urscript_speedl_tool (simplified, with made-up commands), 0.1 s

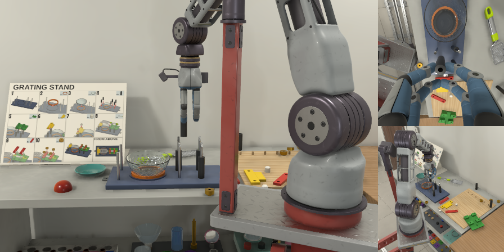R 4 242 1169, 0 100 0, -4 0 100, 12, tips 19 -14 146, 18 14 146, -18 4 142, -18 -6 142. Base. Camera 1281, 0 22 97, 100 0 0

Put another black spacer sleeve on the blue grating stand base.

speedl(in_tool([0.035, -0.035, 0.022, 0.00, 0.00, 0.00]), a=5)
rq_move(255)
set_thumb([0.000, 0.000, 0.000])
set_index([0.000, 0.000, 0.000])
set_middle([0.000, 0.000, 0.000])
set_ring([0.000, 0.000, 0.000])
set_base([0.000, 0.000, 0.00])
